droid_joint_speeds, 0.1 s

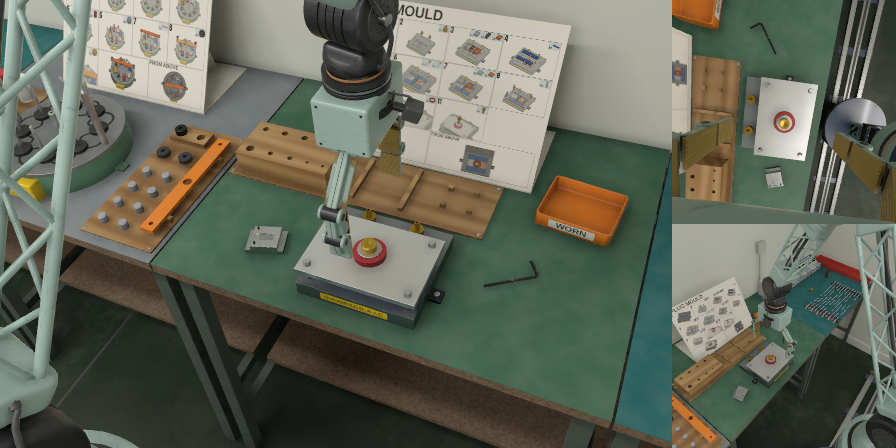R joints 12 26 127 0 27 -102, 597 -121 940, 0 0 -100, -100 0 0, 176. Torso joints 86. Base. Camera -55 -458 1672, 60 36 -72, 44 -90 -9

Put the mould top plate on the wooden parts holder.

[0.00, 0.02, 0.00, 0.00, -0.01, 0.00, 0.00, -0.089, 0.000, 0.000, 0.00]
